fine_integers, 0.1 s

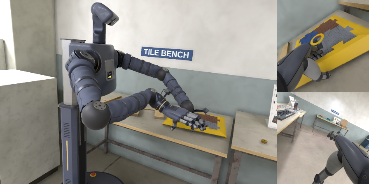R 573 -201 185, 49 3 -87, 77 -48 42, 96, tips 15 -36 106, 22 130 107, 4 130 108, -12 131 104, -31 125 83. L 622 232 25, 16 15 -98, -14 -97 -17, 50, tips 15 -14 124, 21 -79 126, 4 -79 125, -12 -79 122, -28 -76 109. Base. Camera 538 -990 530, -23 94 -24, 96 26 6
57347,-20145,18451,24309,14507,6648,9600,1532,-3645,10643,2154,12969,10707,415,13004,10847,-1230,13096,10413,-3064,12498,8345,62245,23187,2464,-29646,2349,-2191,5021,1511,-1362,12422,2109,-7892,12555,408,-7875,12493,-1242,-7882,12180,-2763,-7590,10931,0,0,0

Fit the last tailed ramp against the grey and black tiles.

57343,-20093,18454,24309,14507,6645,9600,1539,-3645,10648,2143,13020,10658,432,13047,10797,-1236,13102,10407,-3063,12523,8317,62151,23163,2251,-29668,2364,-2176,3675,1413,-1361,12422,2108,-7891,12655,506,-7870,12490,-1340,-7879,12177,-2757,-7576,10930,2,0,-1
